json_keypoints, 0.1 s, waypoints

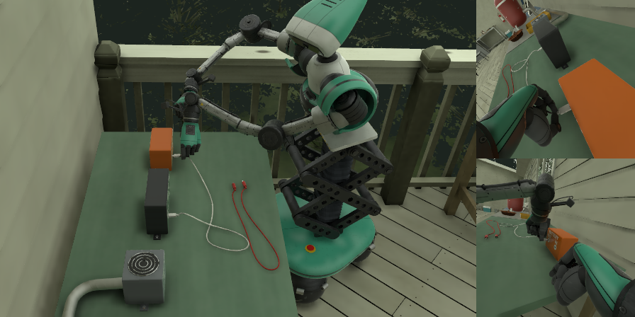R 563 -184 775, -8 62 -78, 69 60 41, 0, tips 21 44 80, 17 46 124, 6 44 75, -10 40 66, -22 38 60. L 624 24 761, 12 -6 -99, -13 -99 5, 0, tips 16 -40 106, 19 -55 109, 7 -45 63, -10 -43 56, -22 -42 51. Base. Camera 812 1542 1933, -20 -77 -61, -97 22 5
{"right": {"points": [572.6, -258.2, 869.0, 556.4, -190.0, 771.0, 570.2, -178.0, 779.2], "thumb": [20.8, 43.6, 80.4], "index": [17.4, 46.4, 124.1], "middle": [6.1, 43.5, 74.8], "ring": [-9.6, 39.7, 66.3], "little": [-22.1, 38.3, 59.6]}, "left": {"points": [609.4, 31.5, 880.0, 622.7, 14.0, 761.6, 625.3, 33.8, 760.7], "thumb": [15.7, -40.0, 106.1], "index": [18.5, -55.0, 108.9], "middle": [6.6, -45.1, 62.5], "ring": [-10.1, -42.9, 55.6], "little": [-21.8, -41.6, 50.7]}, "base": [0.0, 0.0, 0.000]}

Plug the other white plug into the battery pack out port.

{"right": {"points": [572.8, -257.9, 868.9, 556.6, -189.8, 770.9, 570.3, -177.7, 779.0], "thumb": [21.2, 43.9, 80.4], "index": [17.1, 47.5, 124.7], "middle": [6.3, 43.3, 75.7], "ring": [-9.7, 39.7, 66.2], "little": [-22.0, 38.1, 60.1]}, "left": {"points": [616.0, 30.5, 880.1, 631.0, 13.1, 761.9, 633.6, 33.0, 761.0], "thumb": [18.6, -47.4, 102.0], "index": [20.3, -46.1, 103.4], "ring": [-9.7, -41.6, 56.7], "little": [-21.1, -40.8, 51.5]}, "base": [0.0, 0.1, -0.001]}
